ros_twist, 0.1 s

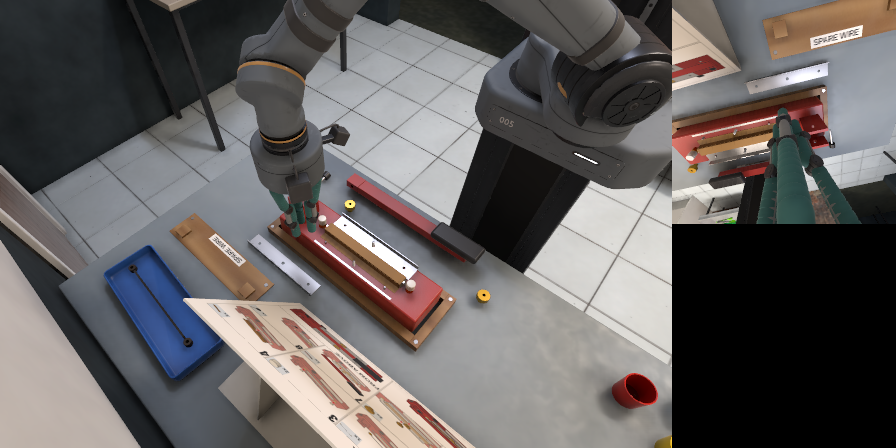R 471 -207 107, -2 1 -100, 50 -87 -2, 17. Base. Camera 724 129 665, -42 -42 -80, -68 74 -3

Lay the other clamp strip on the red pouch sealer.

twist: {linear: {x: 0.128, y: -0.122, z: -0.091}, angular: {x: 0.04, y: -0.01, z: 0.08}}
gripper: {position: 0.017}
cmd_vel: {linear: {x: 0.000, y: 0.000}, angular: {z: 0.00}}
